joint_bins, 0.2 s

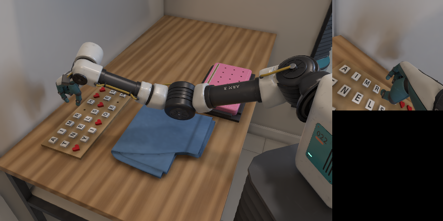R joints 59 33 57 8 -78 19, 620 -576 90, 0 -1 -100, 78 -62 1, 18, tips 15 24 124, 15 70 126, 6 43 74, -10 40 66, -21 39 60. Torso joints 259. Base. Camera 513 262 710, -21 -73 -65, -96 28 0

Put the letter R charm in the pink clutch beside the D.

121 128 126 129 136 130 47 128 128 128 128 128 128 128 128 128 128 128 128 128 128 128 128 128 128 128
